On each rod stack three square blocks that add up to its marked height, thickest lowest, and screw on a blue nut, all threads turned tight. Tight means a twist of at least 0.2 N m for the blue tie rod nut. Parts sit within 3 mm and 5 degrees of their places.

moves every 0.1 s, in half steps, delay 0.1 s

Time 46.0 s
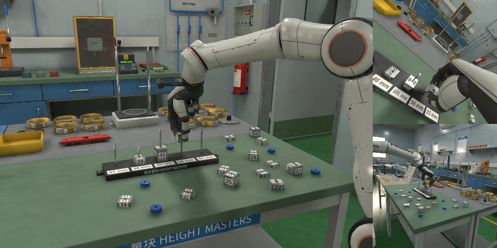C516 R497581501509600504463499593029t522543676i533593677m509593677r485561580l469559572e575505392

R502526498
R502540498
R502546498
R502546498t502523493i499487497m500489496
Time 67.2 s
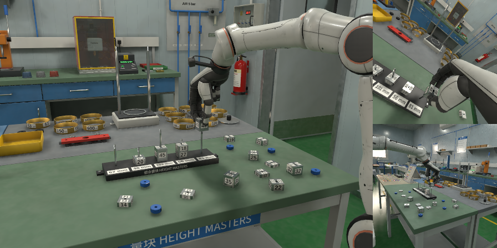C516 R514570508500600500463500593029t521540676i533591678m509591678r485561579l469560572e583504390

R502508498
R502512498
R502526498
R502538500
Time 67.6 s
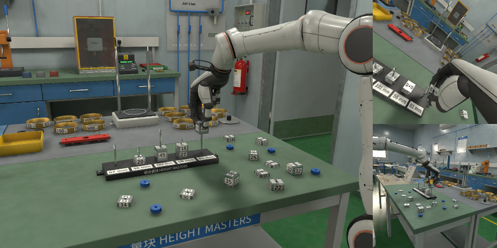C516 R514573508500600501463499593029t521540676i533591678m509591678r485561579l469560572e583504390

R502550498
R502556498
R502552498
R502546498t501517496i499492498m499492497
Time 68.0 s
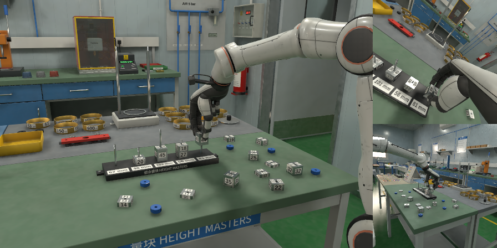C516 R514584508500600500463500593029t521540676i533591678m509591678r485561579l469560572e582504391

R504530498t500506499i500497499m500497499
R504516498t500499500i500501500m500501500
R502502500t500499500m500501500
Rt500499500i500502500m500502500
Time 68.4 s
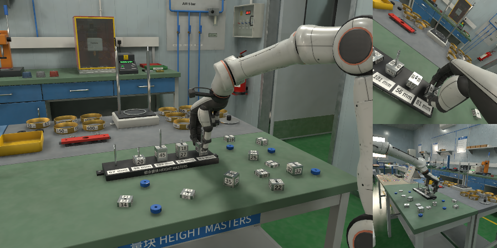C516 R514592508500600501463499593033t521538677i534592678m509592678r485561579l469560572e581504392

R502502498t500498500i500502500m500502500
R502500498t500495500i500506500m500507500r500499502l500499502
Rt500492500i500508500m500509500r500500505
Rt500495500i500507500r500499506l501497507
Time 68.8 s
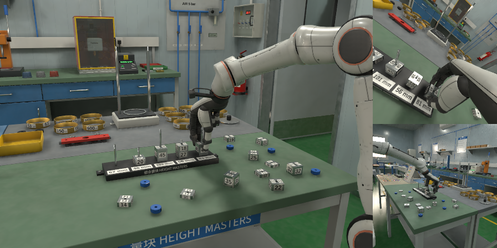C516 R514592508500600501463499593038t521536677i534595678m509595678r485561580l469559573e581504392

Rr501495507l502496506
Rr500496506l501498507
R502488498r500499506l501499506
R504474498500498500500r500501505l500501504
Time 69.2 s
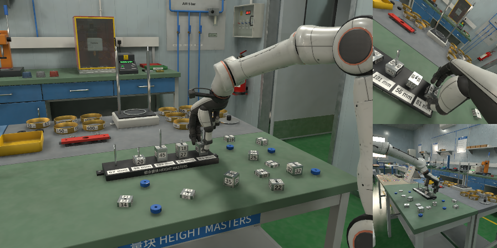C516 R514592508500600501463499593050t521531677i534602678m509602678r486556589l470555580e581504392

R508450497500492500500r500500503l501500502
R512430495500484500500
R521416491500476502500
R527418486498470502500
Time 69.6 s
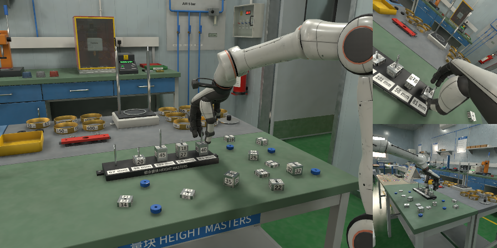C516 R516580508500600501455499589050t521531677i534602678m509603678r486557593l470555584e584503389

R535434480498466500500
R540458475498464500500
R542478469500464502500
R545490463498464502500
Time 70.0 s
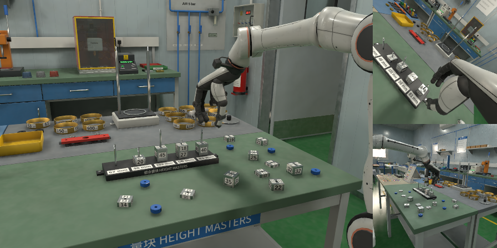C516 R522569504500600501436499577050t521531677i534602678m509603678r486557593l470555584e587503386

R549496457498464500500
R553500456498464500500
R556500448498464500500
R558500444496466500500
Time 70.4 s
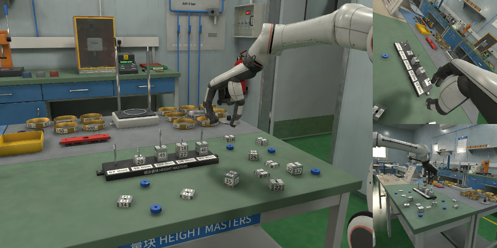C516 R532568495500600502418499557050t521531677i534602678m509603678r486557593l470555584e591502381

R563498436496464500500
R563500432496464500500
R566506424496464498500
R566514420496464498500
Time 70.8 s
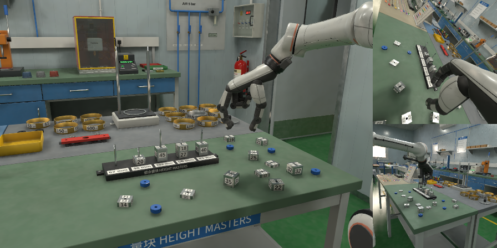C516 R547568480499600502405498530050t521531677i534602678m509603678r486557593l470555584e594501370

R564528420496466498500
R560546422494470498500
R551564431494476498500
R544576441494478498500
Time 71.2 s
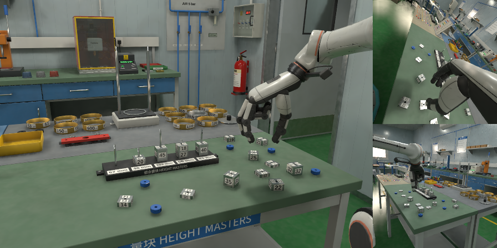C516 R560575463499600503400499507050t521531677i534602678m509603678r486557593l470555584e594501362

R531580456494484498500
R520576471494490498500
R511558485
R504532494498498498500
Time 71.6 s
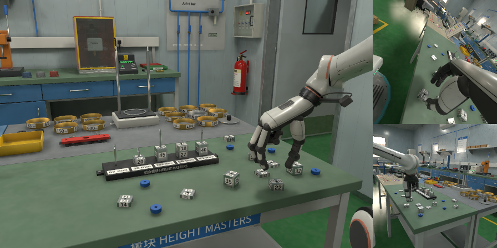C516 R565590455499600501400499497050t521531677i534602678m509603678r486557593l470555584e593501362

R502514496
R500504498
hold
hold
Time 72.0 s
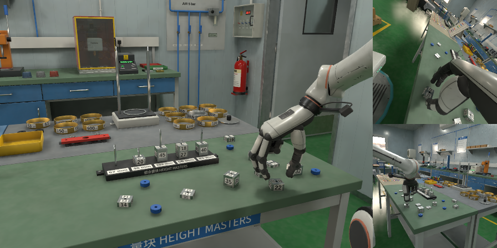C516 R566595454500600500400500496050t521531677i534602678m509603678r486557593l470555584e593501363

hold
hold
hold
R500500502
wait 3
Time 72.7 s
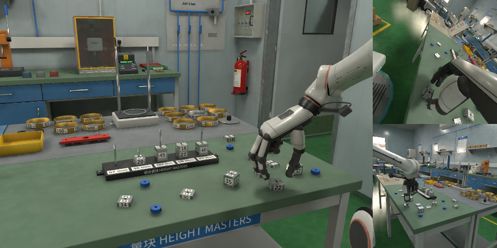C516 R566595455500600500400500496050t521531677i534602678m509603678r486557593l470555584e593501363

R500504500
R500508498
R500514498
R500520498
R500524498
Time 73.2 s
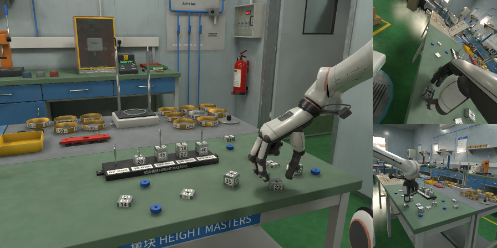C516 R565597455500600500400500496050t521531677i534602678m509603678r486557593l470555584e593501364

R500522498t500503500i500497500m500497500
R500514500t500509500i500491500m500491500
R502508500t500512500i500488500m500488500
R502504500t501509498i499496499m500495498r500500499l500500499
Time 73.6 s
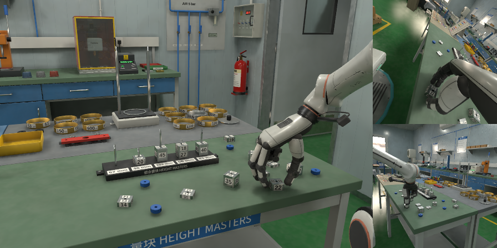C516 R565601455500600500400500496043t521534677i534598678m509599678r486557593l470555584e593501365

Rt500499500i500499500m500498500r500500501l500500501
Rt501512497i499493498m499493498r500500499l500500499
Rt502526492i498484496m499486495r500500496l501501497
Rt504538486i497480494m499481492
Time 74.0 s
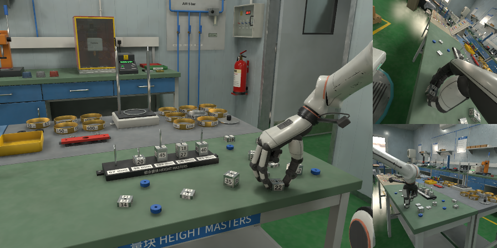C516 R566602455500600500400500496031t521540676i534592678m509592678r486557593l470555584e593501365

Rr500500496l501501496
R498498500i498481494r500500496l501501496
R494488506500504500500t503535487r500501496
R487472513500510500500t503533488i498482494m499483493r500501496l500501497
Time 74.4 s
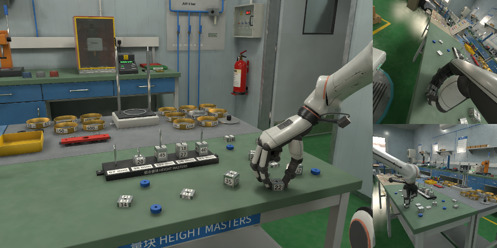C516 R565602455500600500400500496029t521542676i533592678m509592677r486557588l470557579e593501365

R476448524500516500500t503530490i498483495m499485494r500501496l500501497
R465426536500524500500t502528491i498485496m499486495r500501496l500501497
R459414541502528500500t502526492i498486496m499487495r500501497l500501497
R457412545502530500500t502524493i498487496r499501497l500501497
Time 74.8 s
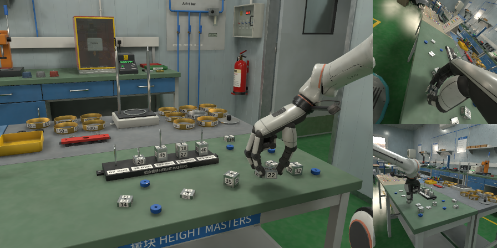C516 R559589461500600500401501511029t521542676i534592678m509592678r486558582l470558575e594501363

R452416549502532500500t502522493m500488495r499502498
R450424553502534500500t502521494i498488497m500489496
R448446552502536502500t502522494r500502499
R446466554502538502500t502524492i498487496m499488495
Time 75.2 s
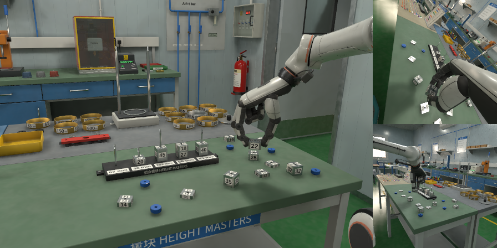C516 R549572472501600499406501535029t521541676i533592678m509592678r486560580l469559572e595501365

R446484556504538502500t502525493
R448494554504536500500t502524493
R448498554504536500500t502525492
R448500554504538500500
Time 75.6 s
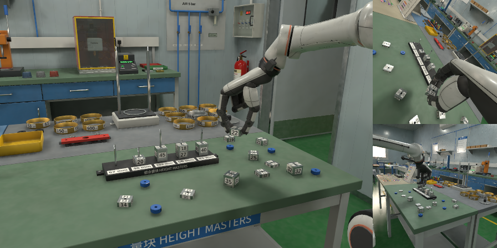C516 R537569484501600498420502560029t521541676i533591678m509591677r486561579l469559572e593501372

R448500554504538502500t503526492i499487496m500487495
R446500556506538502500
R446500556506536500500
R448500552504536500500
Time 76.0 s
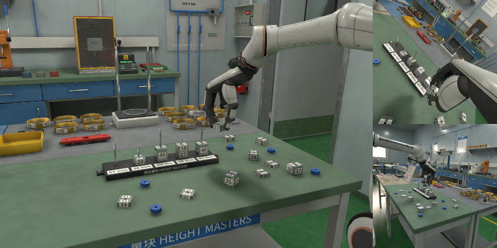C516 R525570496500600499440501580029t521541676i534591678m509591677r486561579l469559572e589502381

R454500549504534500500
R459502543504528500500
R472506530504520500500
R485510519504512500500
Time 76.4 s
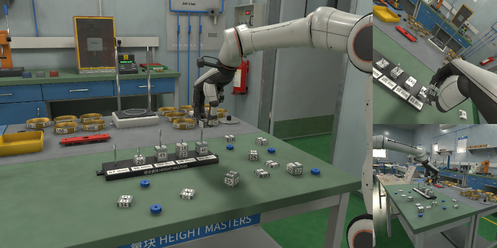C516 R515570507500600499460501592029t521541676i534591678m509591677r486561579l469559572e583504389

R495508508
R502504500m499488496
R504500498500500500500
hold
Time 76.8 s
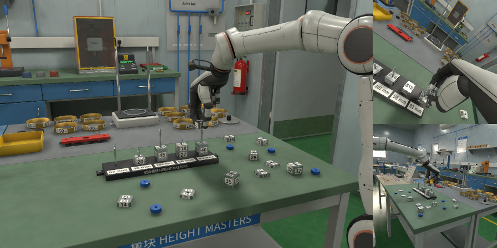C516 R514572508500600500463500593029t521541676i534591678m509592678r486561579l469559572e583504390

hold
Rt503525492
hold
Rt503524493
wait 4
R502496496
hold
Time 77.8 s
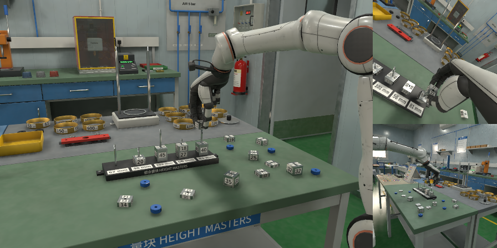C516 R514572508500600500463500593029t521541676i534591678m509591678r486561579l469559572e583504390

R502496498
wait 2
R502498498
R502500498502502500500
R504500498
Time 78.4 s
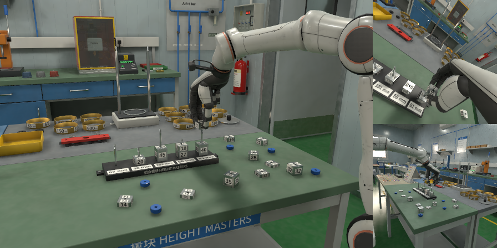C516 R514573508500600501464499593029t521541676i534591678m509591678r486561579l469559572e583504390

R504500498502502500500
hold
hold
hold
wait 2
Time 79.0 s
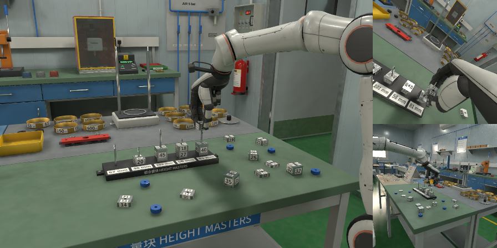C516 R514573508500600501465499594029t521541676i534591678m509591678r486561579l469559572e583504389

hold
R502498498502498500500
R502500498
R502504498
R500508498
R502510498
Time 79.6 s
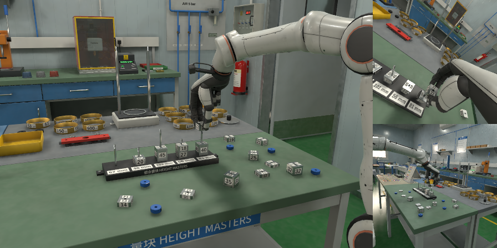C516 R514574508500600502464498593029t521541676i534591678m509591678r486561579l469559572e583503389

R502514498
R502520498
R502532498
R502544498t502518495i498491497m499492497
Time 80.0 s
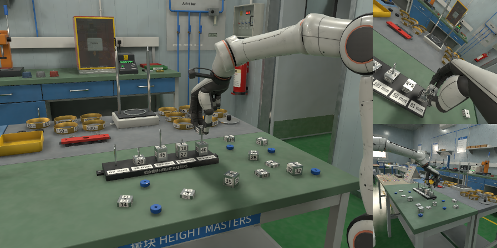C516 R514578508500600502464498593029t521541676i534591678m509591678r486561579l469559572e583504390

R502540500t501506499i499497499m500497499
R502526500t500499500i500501500m500501500
R502508498t500499500m500501500
Rt500499500i500502500m500502500
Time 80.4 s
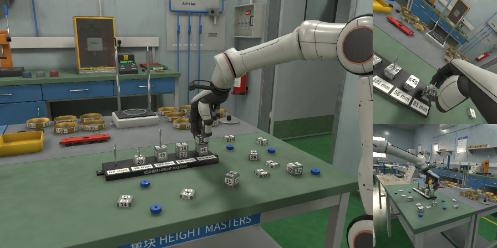C516 R514586508500600502464498593032t521539676i534592678m509592678r486561579l469559572e582504391

Rt500498500i500502500m500502500
Rt500495500i500506500m500506500r500499502l500499502
Rt500492500i500508500m500508500r500496504
Rt500494500r500498508l501497507
